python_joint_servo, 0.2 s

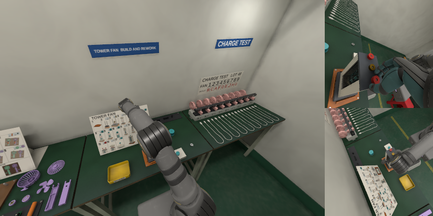R joints -28 36 -17 73 -9 104 147, 456 56 255, 0 0 -100, -72 -70 0, 28, tips 12 19 104, 20 60 105, 6 60 106. Torso joints 569. Base. Camera 21 128 775, 75 -29 -60, -36 -93 0
arm.servo_j([-0.492, 0.625, -0.305, 1.272, -0.165, 1.815, 2.566])
arm.gripper.move(0.028)
arm.move_thumb(0.012, 0.019, 0.104)
arm.move_index(0.020, 0.060, 0.105)
arm.move_middle(0.006, 0.060, 0.106)
torso.move(0.569)
base.move(0.000, 0.000, 0.000)

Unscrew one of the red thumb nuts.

arm.servo_j([-0.491, 0.625, -0.305, 1.272, -0.164, 1.815, 2.563])
arm.gripper.move(0.023)
arm.move_thumb(0.012, 0.022, 0.104)
arm.move_index(0.020, 0.056, 0.105)
arm.move_middle(0.006, 0.055, 0.106)
